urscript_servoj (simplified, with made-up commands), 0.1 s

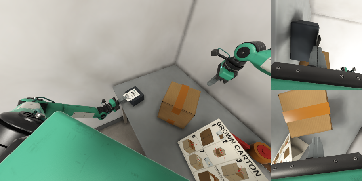R joints 90 33 -92 84 97 -77 -36, 677 -137 351, 3 22 -98, 100 -8 1, 0. L joints 19 56 -71 83 -114 -46 -101, 558 337 77, 90 -44 1, -1 0 100, 0. Torso joints 771. Base. Head 26 50. Camera 125 35 797, 57 28 -77, 44 -90 0
right: servoj([1.5676, 0.5841, -1.6031, 1.4598, 1.6906, -1.3510, -0.6331])
right: rq_move(255)
left: servoj([0.3280, 0.9717, -1.2432, 1.4488, -1.9965, -0.7977, -1.7555])
left: rq_move(255)
set_torso([0.771])
set_base([0.000, 0.000, 0.0000])
set_head([0.4530, 0.8736])

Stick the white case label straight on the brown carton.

left: servoj([0.3268, 0.9732, -1.2416, 1.4545, -1.9935, -0.7948, -1.7594])
set_base([0.000, 0.000, 0.0003])
